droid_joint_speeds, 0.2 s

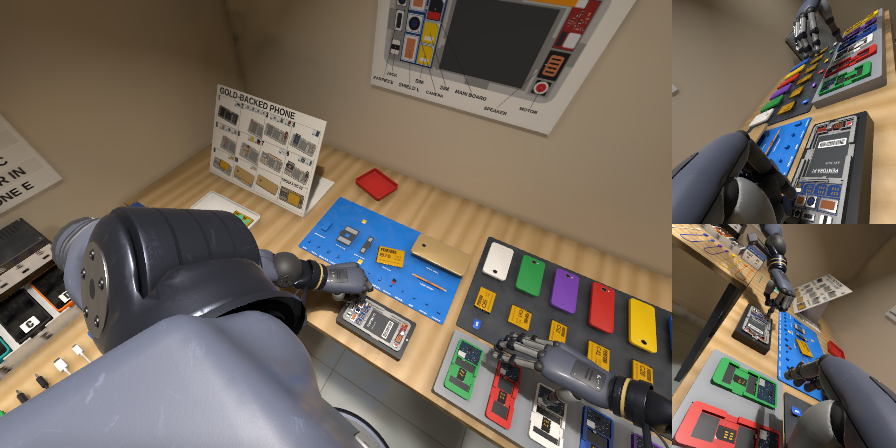R joints 26 25 -35 85 84 -76 -73, 460 -65 89, -4 26 -97, -13 96 26, 96, tips 15 -12 123, 21 106 124, 4 106 125, -13 107 122, -28 104 102. L joints -38 54 -11 116 52 -7 -18, 336 262 43, 29 -18 -94, -79 51 -34, 0, tips 21 -45 81, 17 -48 125, 6 -44 75, -10 -40 66, -22 -39 59. Torso joints 814. Base. Head 51 51. Camera 98 60 715, 39 49 -78, 78 -62 0

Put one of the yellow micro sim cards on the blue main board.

[0.01, -0.01, 0.00, -0.02, 0.00, 0.00, 0.00, 0.00, 0.000, 0.000, 0.000, 0.000, 0.000, 0.000, 0.000, 0.000, 0.000, 0.000, 0.000, 0.000, 0.000, 0.000, 0.000, -0.05, 0.01, 0.09, 0.07, -0.01, -0.05, 0.03, 1.00, 0.000, 0.000, 0.000, 0.000, 0.000, 0.000, 0.000, 0.000, 0.000, 0.000, 0.000, 0.000, 0.000, 0.000, 0.000, 0.000, 0.000, 0.000, 0.00, 0.00, 0.00]
